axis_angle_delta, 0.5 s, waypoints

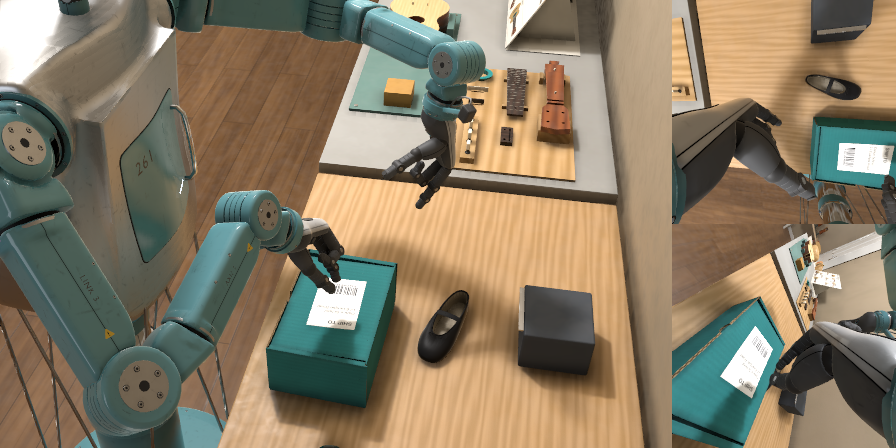R 394 -20 944, 47 -7 -88, 15 99 0, 2, tips 15 34 125, 16 58 126, 6 44 74. L 482 171 991, -60 -50 -62, -44 -45 78, 71, tips 15 12 123, 15 -105 124, 7 -43 74. Base. Camera 580 -946 1801, -15 77 -62, 98 19 0

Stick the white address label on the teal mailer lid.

right position: 0.0 0.0 -1.8; gripper: 0.0; thumb: 0.0 0.3 0.0; index: 0.0 -0.2 0.0; middle: -0.1 0.0 0.0
left position: 0.0 0.0 0.0; gripper: 7.2; thumb: 0.0 0.0 0.0; index: 0.0 0.0 0.0; middle: 0.0 0.0 0.0
base: 0.0 0.0 0.0
